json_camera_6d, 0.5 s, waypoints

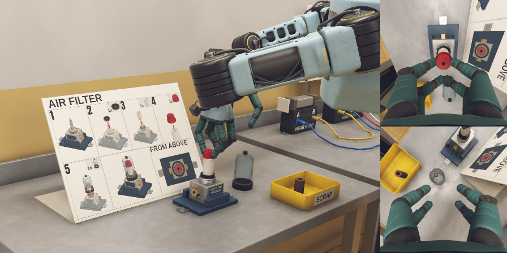R 140 -14 1616, -10 98 -14, -99 -9 9, 47, tips 18 -31 131, 19 32 131, -19 31 131, -19 -31 131. L 61 58 1453, -6 96 27, -67 -24 70, 20, tips 19 18 131, 19 -18 131, -19 -5 126, -19 6 127. Base. Camera 585, 6 -96 -27
{"right": {"position": [0.140, -0.014, 1.616], "rotation": [-0.075, -0.152, -0.985, -0.992, -0.087, 0.089], "gripper": 0.047, "thumb": [0.018, -0.031, 0.131], "index": [0.019, 0.032, 0.131], "middle": [-0.019, 0.031, 0.131], "ring": [-0.019, -0.031, 0.131]}, "left": {"position": [0.061, 0.058, 1.453], "rotation": [-0.737, 0.138, -0.662, -0.673, -0.241, 0.699], "gripper": 0.020, "thumb": [0.019, 0.018, 0.131], "index": [0.019, -0.018, 0.131], "middle": [-0.019, -0.005, 0.126], "ring": [-0.019, 0.006, 0.127]}, "base": [0.000, 0.000, 0.000]}

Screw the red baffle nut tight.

{"right": {"position": [0.140, -0.014, 1.616], "rotation": [-0.074, -0.152, -0.986, -0.992, -0.088, 0.089], "gripper": 0.047, "thumb": [0.018, -0.031, 0.131], "index": [0.019, 0.032, 0.131], "middle": [-0.019, 0.032, 0.131], "ring": [-0.019, -0.031, 0.131]}, "left": {"position": [0.063, 0.064, 1.431], "rotation": [-0.815, -0.203, 0.542, 0.576, -0.188, 0.795], "gripper": 0.005, "thumb": [0.019, 0.000, 0.123], "index": [0.019, 0.007, 0.119], "middle": [-0.019, 0.008, 0.119], "ring": [-0.019, -0.006, 0.120]}, "base": [0.000, 0.000, 0.000]}
